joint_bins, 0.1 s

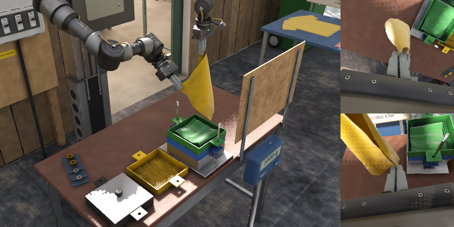R joints 62 -7 -94 88 -65 -78 152, 522 108 223, 77 15 -63, 20 -98 1, 2. L joints 111 19 -116 87 -72 20 167, 580 185 395, 0 0 -100, 17 -99 0, 2. Torso joints 929. Base. Camera 1528 -982 1049, -58 60 -55, 71 70 1

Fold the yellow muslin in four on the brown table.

124 131 138 138 110 130 131 1 130 131 129 139 129 124 124 0 127 128 128 128
